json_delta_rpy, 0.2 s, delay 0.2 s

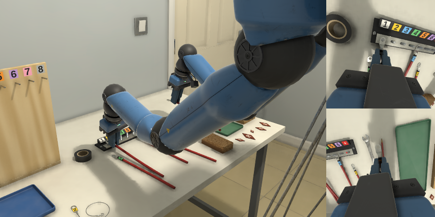R 628 -348 123, 27 -5 -96, -17 -99 0, 9. L 685 -20 39, 26 -17 -95, -13 -98 14, 9. Camera -50 678 584, 54 -75 -38, -81 -59 0

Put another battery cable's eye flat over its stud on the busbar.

{"right": {"grip": 0.00}, "left": {"position": {"x": -0.2, "y": 0.0, "z": -3.8}, "rotation": {"roll": -0.2, "pitch": -0.6, "yaw": 0.0}, "grip": 0.00}}
